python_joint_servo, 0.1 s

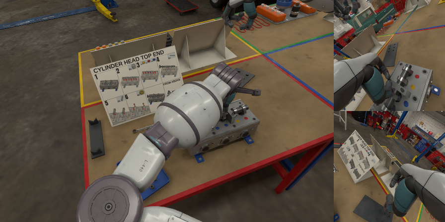R joints 151 51 -87 92 89 -82 31, 797 -257 363, -1 0 -100, 98 20 -1, 13, tips 24 35 134, 26 82 135, 9 55 92. L joints 138 37 -90 117 85 -61 33, 644 -57 152, -1 0 -100, -62 78 1, 0, tips 25 -44 133, 27 -71 136, 9 -56 79. Torso joints 324. Base. Camera 304 428 752, 58 -35 -73, -59 -80 -9
right.servo_j([2.643, 0.891, -1.520, 1.603, 1.561, -1.430, 0.544])
right.gripper.move(0.013)
right.move_thumb(0.024, 0.035, 0.134)
right.move_index(0.026, 0.082, 0.135)
right.move_middle(0.009, 0.055, 0.092)
left.servo_j([2.416, 0.654, -1.573, 2.048, 1.484, -1.059, 0.584])
left.gripper.move(0.000)
left.move_thumb(0.025, -0.044, 0.133)
left.move_index(0.027, -0.071, 0.136)
left.move_middle(0.009, -0.056, 0.079)
torso.move(0.324)
base.move(0.000, 0.000, 0.000)

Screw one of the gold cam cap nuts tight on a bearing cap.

right.move_thumb(0.024, 0.034, 0.134)
right.move_index(0.025, 0.083, 0.135)
left.servo_j([2.396, 0.658, -1.557, 2.029, 1.537, -1.042, 0.460])
left.move_thumb(0.025, -0.063, 0.123)
left.move_index(0.031, -0.051, 0.123)
